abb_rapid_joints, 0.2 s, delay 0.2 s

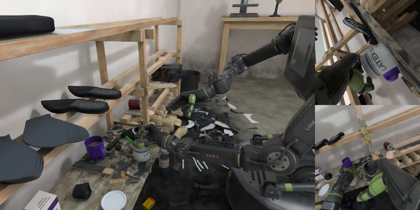R joints 51 31 -84 109 -6 -59 143, 512 14 468, 37 72 -58, 89 -46 -1, 96, tips 15 -10 123, 21 104 124, 4 104 125, -13 105 122, -28 103 103. L joints 21 8 -20 61 6 11 -81, 666 170 394, 93 37 -2, -37 93 -1, 17, tips 17 -24 107, 17 -70 107, 6 -43 74, -10 -40 66, -22 -39 60. Torso joints 17. Camera 366 800 871, 27 -87 -42, -96 -29 -1
T_ROB_R: MoveAbsJ [50.6,31.1,-83.7,108.6,-5.8,-59.4,143.4], vmax, fine, tool0;
T_ROB_R: g_MoveTo 96.0;
T_ROB_R: Set_thumb [14.7,-10.2,123.3];
T_ROB_R: Set_index [21.1,104.3,124.4];
T_ROB_R: Set_middle [4.1,104.4,125.1];
T_ROB_R: Set_ring [-12.5,104.8,122.1];
T_ROB_R: Set_little [-27.7,103.1,102.9];
T_ROB_L: MoveAbsJ [20.8,8.1,-20.2,61.4,6.4,10.6,-81.3], vmax, fine, tool0;
T_ROB_L: g_MoveTo 17.1;
T_ROB_L: Set_thumb [17.4,-24.2,106.6];
T_ROB_L: Set_index [16.9,-69.6,107.4];
T_ROB_L: Set_middle [5.9,-43.1,74.3];
T_ROB_L: Set_ring [-9.7,-40.3,65.7];
T_ROB_L: Set_little [-21.5,-38.8,59.6];
Set_torso [17.3];

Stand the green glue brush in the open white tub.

T_ROB_R: Set_thumb [14.8,-10.2,123.3];
T_ROB_R: Set_index [21.1,104.2,124.0];
T_ROB_R: Set_middle [3.9,104.4,125.1];
T_ROB_R: Set_ring [-12.5,105.0,122.0];
T_ROB_R: Set_little [-27.7,102.9,103.8];
T_ROB_L: MoveAbsJ [16.8,7.2,-18.0,68.0,5.5,7.3,-82.9], vmax, fine, tool0;
T_ROB_L: g_MoveTo 26.9;
T_ROB_L: Set_thumb [15.2,-17.2,106.6];
T_ROB_L: Set_index [15.8,-76.6,107.5];
T_ROB_L: Set_middle [5.7,-43.2,73.6];
T_ROB_L: Set_ring [-9.7,-40.5,65.7];
T_ROB_L: Set_little [-21.3,-38.7,59.5];
